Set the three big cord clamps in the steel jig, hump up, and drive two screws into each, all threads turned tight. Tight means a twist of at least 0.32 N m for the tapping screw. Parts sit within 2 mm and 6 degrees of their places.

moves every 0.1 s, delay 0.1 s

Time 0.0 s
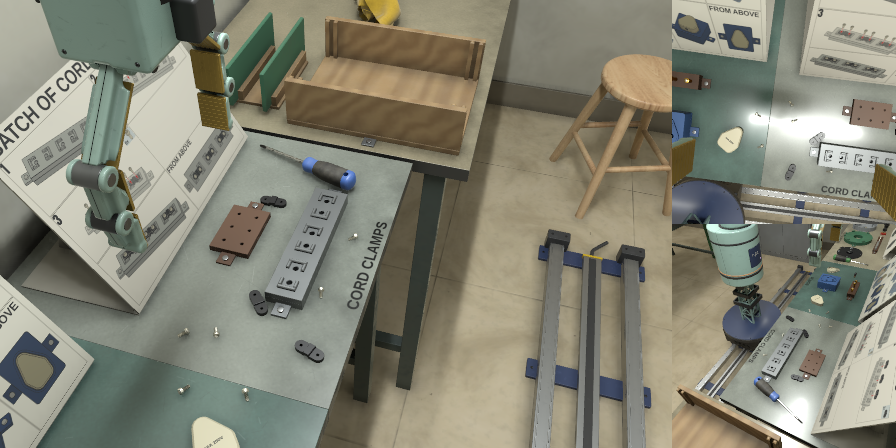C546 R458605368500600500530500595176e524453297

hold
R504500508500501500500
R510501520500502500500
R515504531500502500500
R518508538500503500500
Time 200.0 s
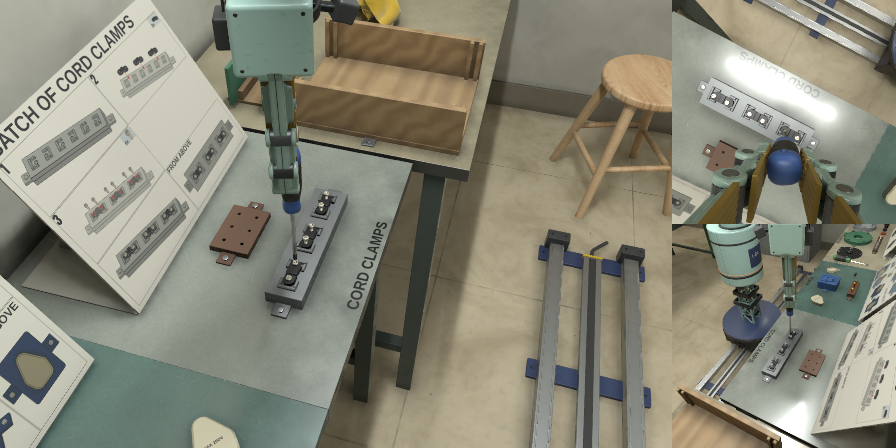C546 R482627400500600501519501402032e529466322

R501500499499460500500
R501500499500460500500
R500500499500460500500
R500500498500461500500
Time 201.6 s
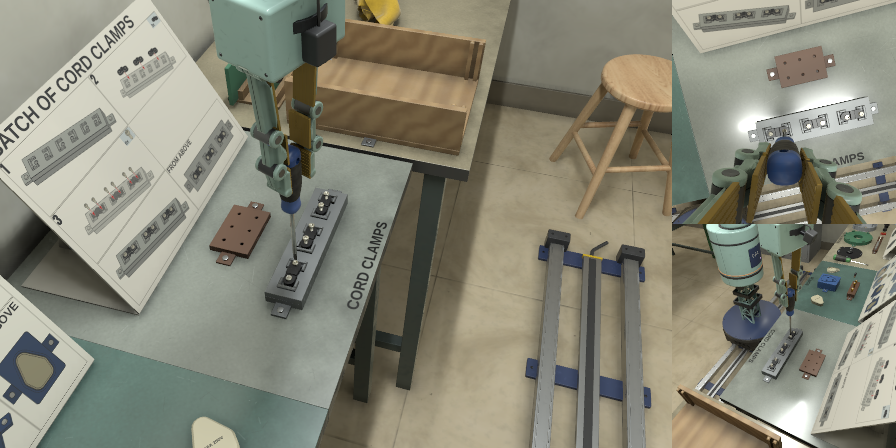C546 R484626399500600500549500587032e530466322

R501500501500461500500
R500500501500461500500
R500500502500461500500
R500500502500461500500
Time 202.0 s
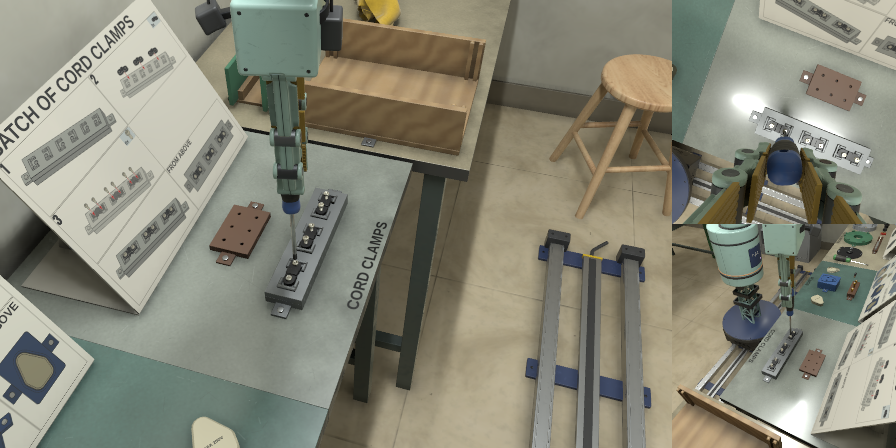C546 R484627400500600500498500600032e530466322

R500501501500460500500
R500502501501460500500
R499502501501460500500
R499501501500461500500
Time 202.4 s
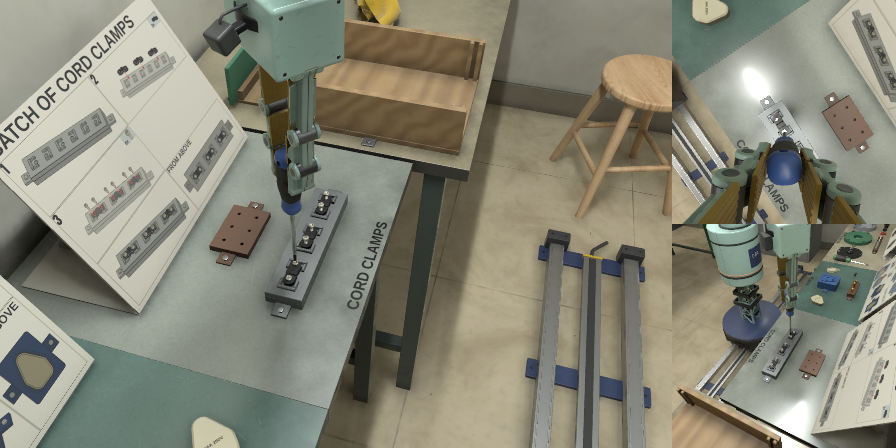C546 R484627401500600501435500576032e530467323

R499503501500472500500
R500506500500490500500
R500506499500510500500
R501504499500528500500
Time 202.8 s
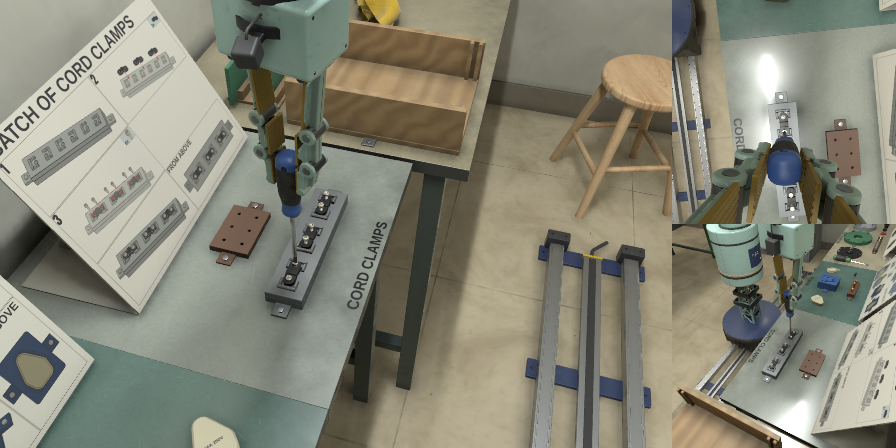C546 R484628401500600500415500553032e530467323

R501505499500538500500
R501505499500541501500
R500505499500541500500
R500505499500541500500
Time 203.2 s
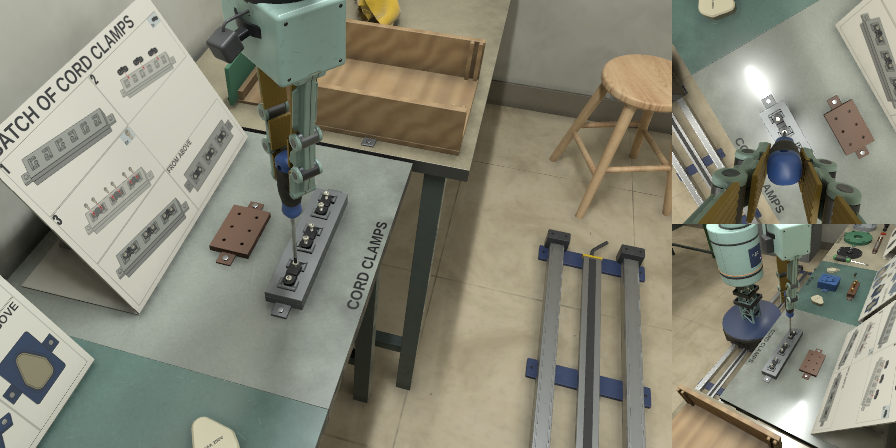C546 R484628400500600500456500590032e530467323

R499505499500542500500
R500505498501542501500
R500505499501541501500
R499505499500541500500
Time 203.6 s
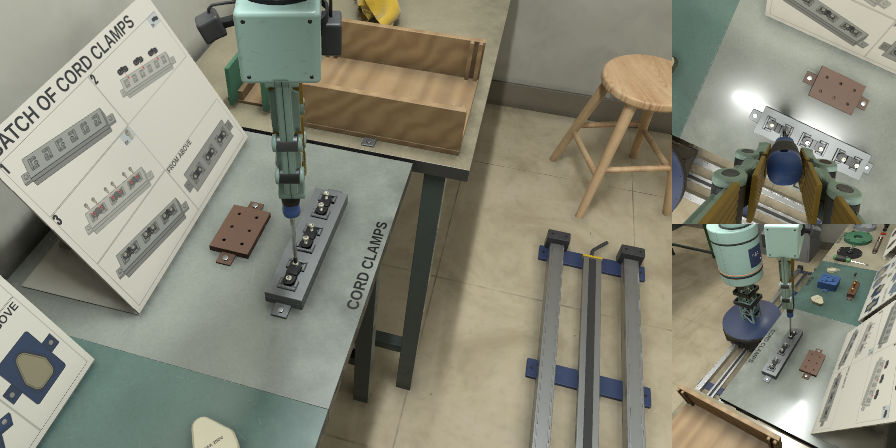C546 R484628399500600501515499599032e530467323

R499505500500542500500
R499505499500542500500
R500505499500541500500
R499505499500541500500
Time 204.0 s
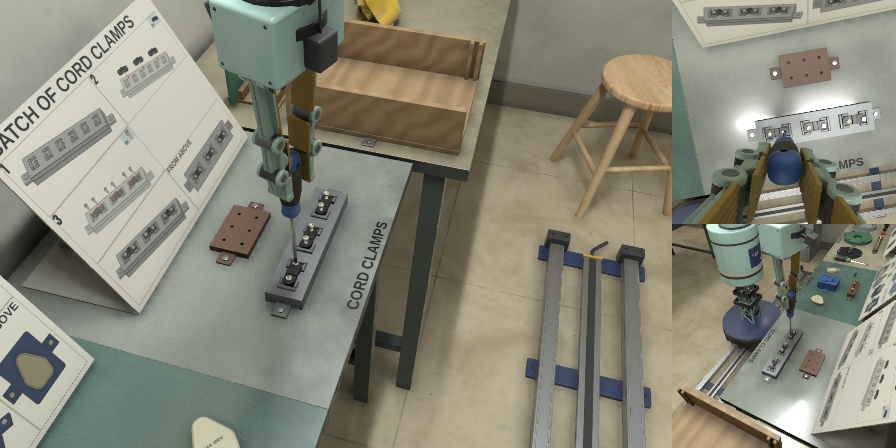C546 R483628399500600500569500572032e530467323

R499505499500542500500
R499505500500542500500
R499505500500541500500
R499505500500541501500
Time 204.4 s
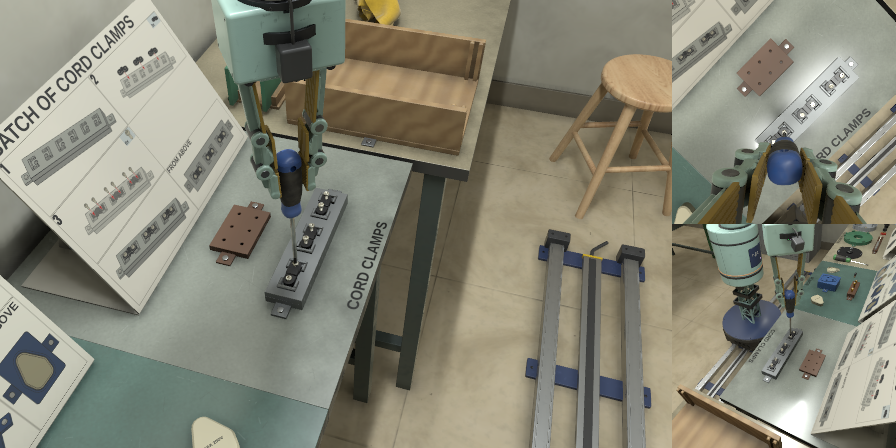C546 R483628399500600500598499520032e529467322

R499505500500541501500
R498505501500541500500
R498505501500542500500
R499505501500542501500
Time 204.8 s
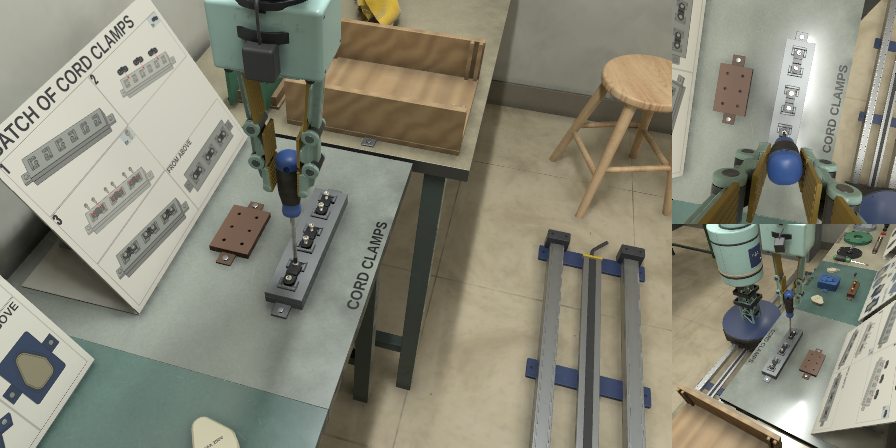C546 R482629399501600501595499468032e529467322

R500505501500541502500
R500505501500541501500
R499505502500542501500
R500505502500542501500
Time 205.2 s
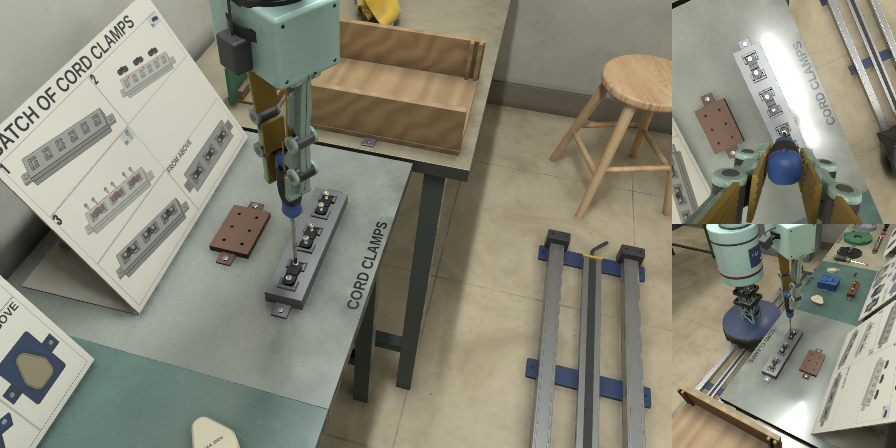C546 R482629400501600500553500415032e528468323

R500505502500541501500
R500505501501541501500
R500505501501542501500
R501504501501542501500
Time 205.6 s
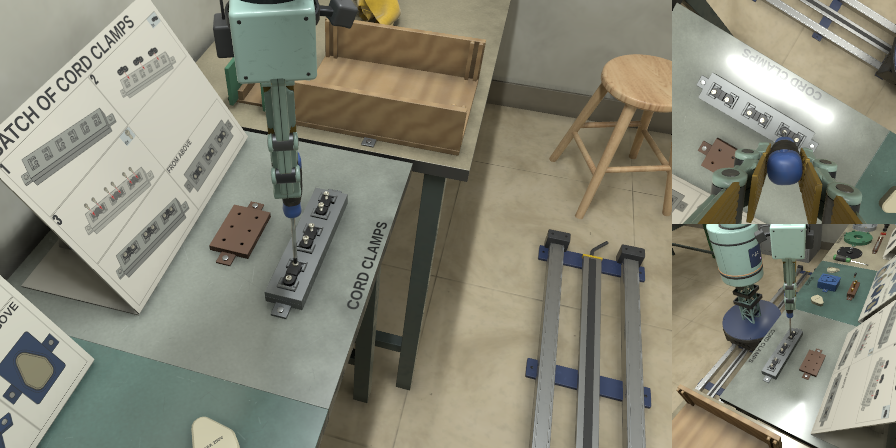C546 R482629400501600500494500400032e528468323

R501505502500541501500
R501505501500541501500
R501504501500531500500
R500504500501515500500
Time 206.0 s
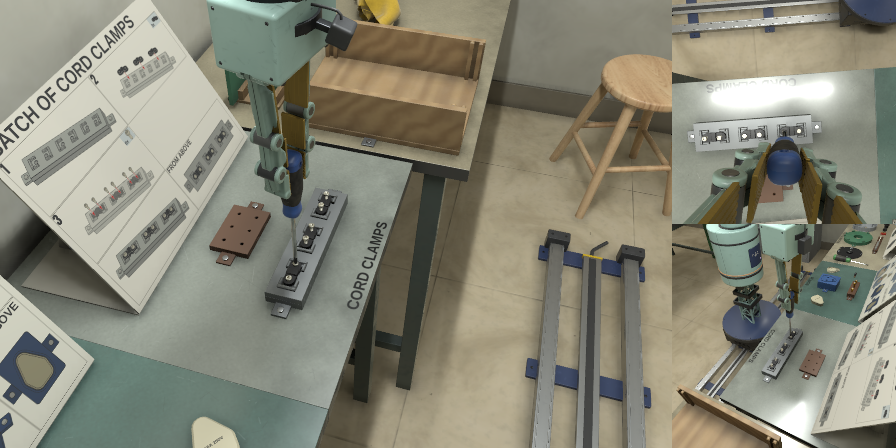C546 R482629401500600500440500420032e529468324

hold
hold
R500503500500500501500
R500499500500495501500
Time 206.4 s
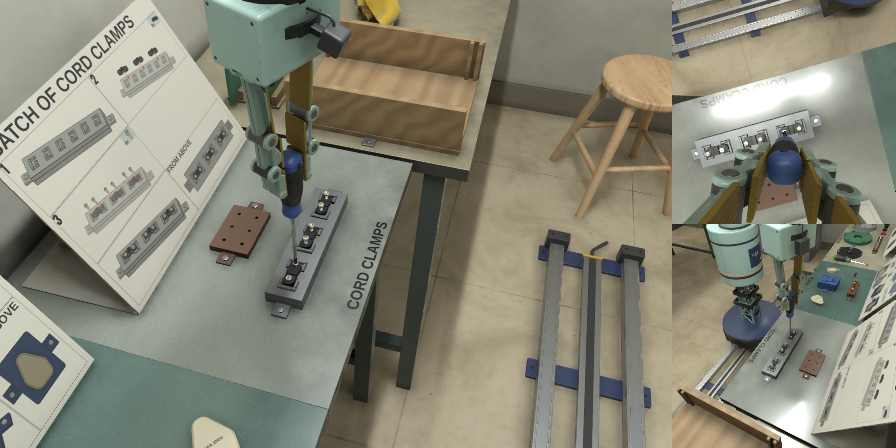C546 R482629401500600500435500424032e529468324

R500494500500489500500
R500493499500476500500
R500496499500465500500
R499500499500460500500
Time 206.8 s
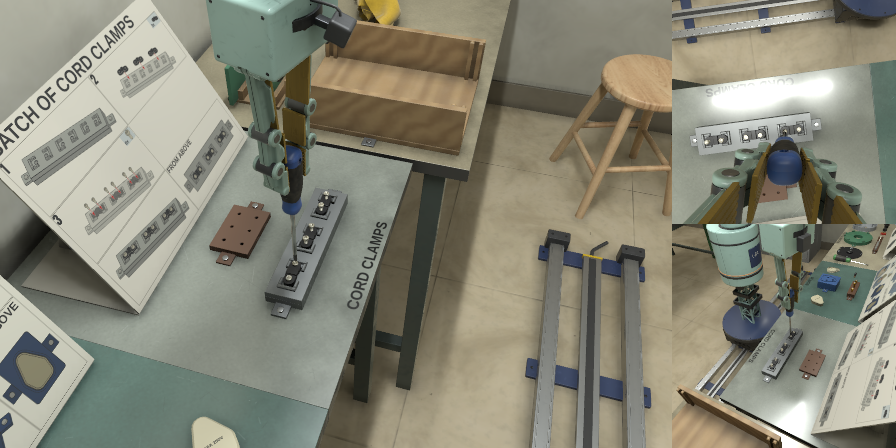C546 R482627401500600500452500412032e529467323

R499500498500460500500
R500500498500460500500
R500499498500460500500
R500500499500460499500
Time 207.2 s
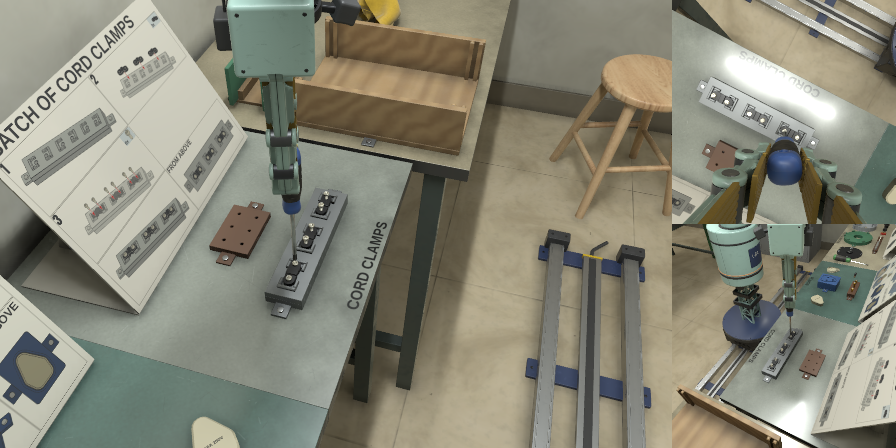C546 R482627400500600500512500401032e529467322

R500500499500460499500
R501500499500460500500
R502499499500460500500
R501499499500461500500
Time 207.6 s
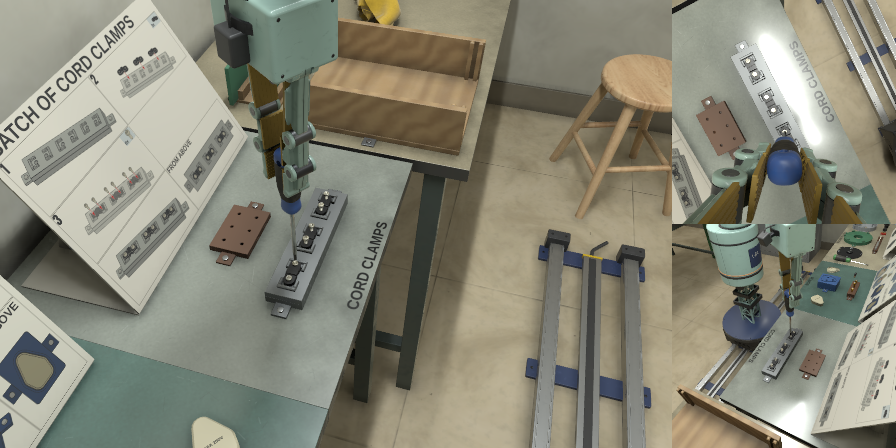C546 R482627399500600500567500426032e529467322

R501500499500461500500
R501500499500461500500
R501500500500461500500
R501500500500461499500
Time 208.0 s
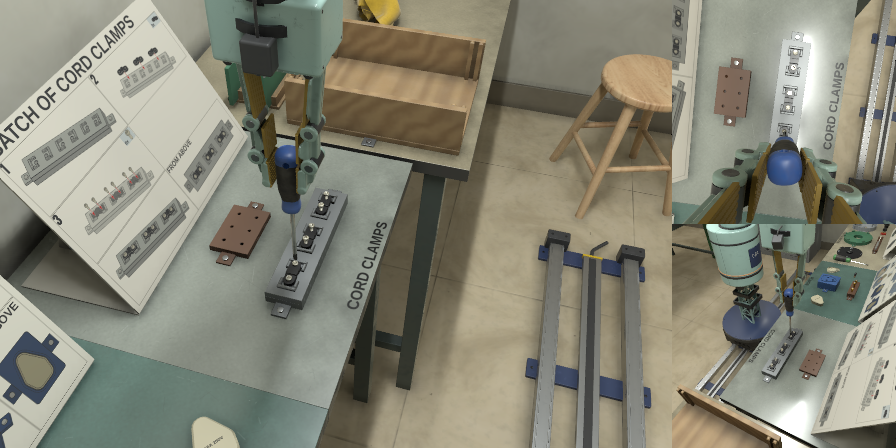C546 R483627399500600501599500485032e530466322

R501500500500461499500
R501499500500461500500
R502499500500461500500
R502500501500461500500
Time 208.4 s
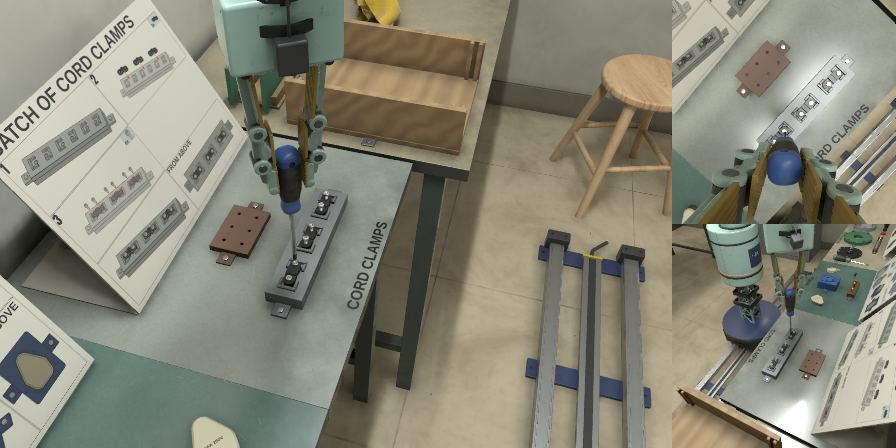C546 R483627399500600500593500537032e530466322

R501500501500461500500
R501500501500461500500
R501500501500461500500
R501500501500462500500
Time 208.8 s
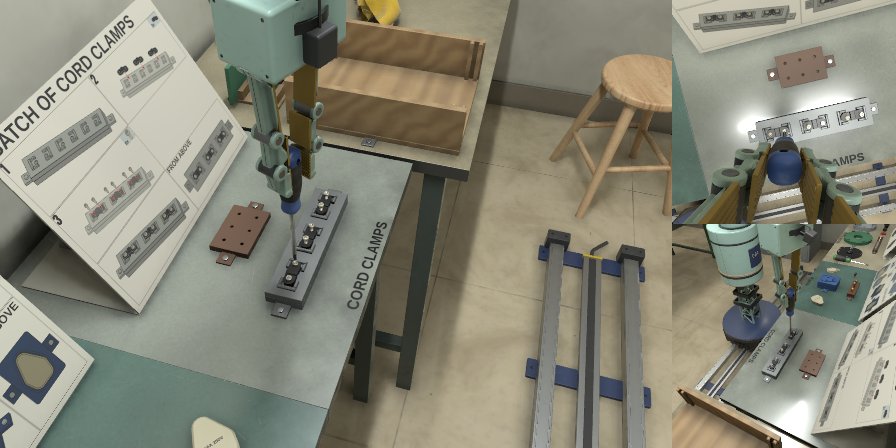C546 R484627399500600500549500587032e530466322

R500500501500461499500
R500499501500461500500
R500500502500461500500
R500501502500461500500
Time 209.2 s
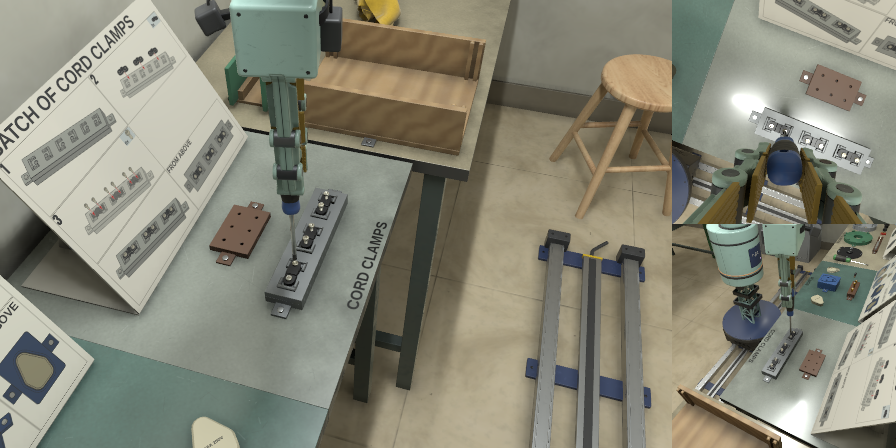C546 R484627400500600500499500600032e530466322

R500501501500461500500
R500501501500461500500
R500501501501461500500
R499502501500461500500
